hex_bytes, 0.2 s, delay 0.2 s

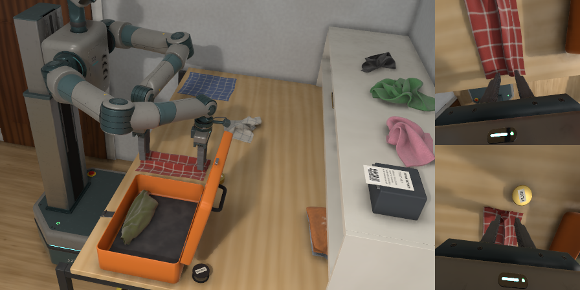R 3 1021 1334, 0 100 0, -18 0 -98, 40. L -226 1020 1378, 0 100 -1, -18 -1 -98, 40. Base. Camera 1068, 4 57 82, 100 -6 0

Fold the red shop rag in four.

8017FE7CD800800800AF57FB7F77CC800800800B07800800800
